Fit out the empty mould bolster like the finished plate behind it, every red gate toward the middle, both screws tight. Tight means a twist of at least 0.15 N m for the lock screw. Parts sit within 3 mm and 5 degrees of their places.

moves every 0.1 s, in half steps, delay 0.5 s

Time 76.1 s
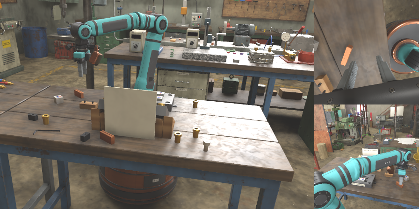C521 R408611615500600500517500599049

R447514396497556501500
R458518416497546501500
R469522435499536502500
R479530457499524502500
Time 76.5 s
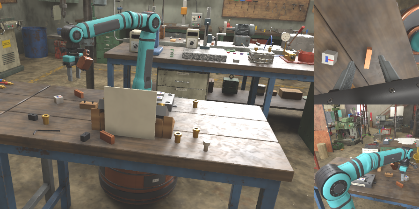C521 R400614598500600501546499589052

R486534474499514502500
R493526488
hold
hold
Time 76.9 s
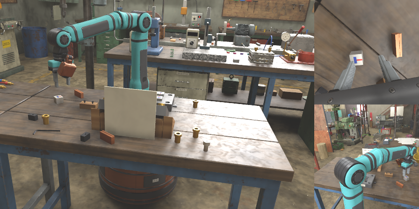C521 R390617580500600500573500569052

hold
hold
R502512501
R503526499500498500500
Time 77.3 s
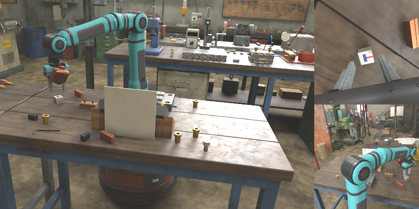C521 R387622574500600500580500560052

R503538499
R503538499
R502532501500498500500
R502522501
hold
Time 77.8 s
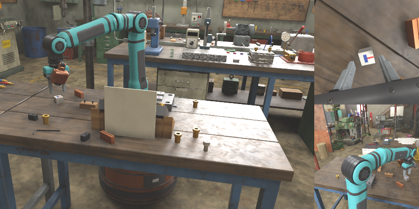C521 R387623574500600500580500560052

hold
R502500501
R502498501500500500460
R502498501500500500460
